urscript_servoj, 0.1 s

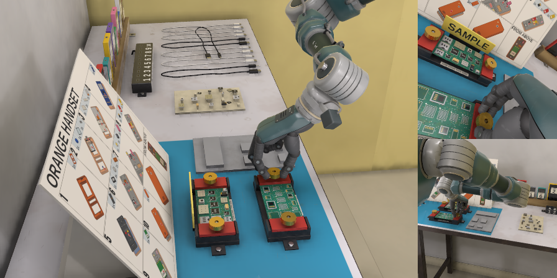R joints 53 31 -87 119 18 -96 99, 447 -14 46, 1 2 -100, 97 -25 0, 17, tips 15 30 124, 23 61 125, 6 63 125, -10 43 56, -22 42 51. Torso joints 708. Base. Camera 631 740 616, -7 -84 -54, -100 9 -2
servoj([0.9332, 0.5439, -1.5199, 2.0699, 0.3155, -1.6740, 1.7256])
rq_move(210)
set_thumb([0.015, 0.030, 0.124])
set_index([0.023, 0.061, 0.125])
set_middle([0.006, 0.063, 0.125])
set_ring([-0.010, 0.043, 0.056])
set_little([-0.022, 0.042, 0.051])
set_torso([0.708])
set_base([0.000, 0.000, 0.0000])

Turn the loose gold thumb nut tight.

servoj([0.8903, 0.4357, -1.4578, 1.9933, 0.3261, -1.9122, 1.9211])
rq_move(249)
set_thumb([0.017, 0.044, 0.120])
set_index([0.022, 0.058, 0.124])
set_middle([0.006, 0.058, 0.123])
set_ring([-0.010, 0.044, 0.056])
set_little([-0.021, 0.041, 0.051])
set_torso([0.706])
set_base([0.000, 0.000, -0.0002])
